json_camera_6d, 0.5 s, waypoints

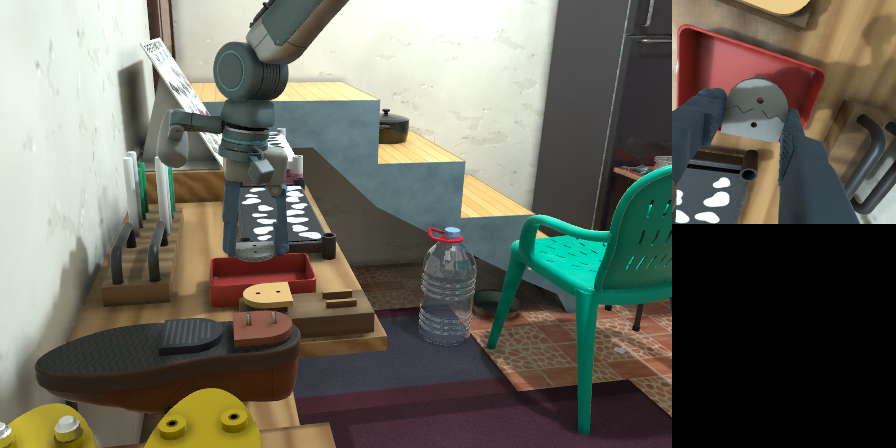R -147 32 851, -14 94 30, -97 -7 -23, 57. Camera 378, 1 -95 -33
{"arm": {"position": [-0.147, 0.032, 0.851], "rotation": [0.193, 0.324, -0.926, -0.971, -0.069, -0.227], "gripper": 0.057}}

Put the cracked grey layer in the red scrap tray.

{"arm": {"position": [-0.144, 0.064, 0.859], "rotation": [0.203, 0.324, -0.924, -0.968, -0.072, -0.238], "gripper": 0.048}}
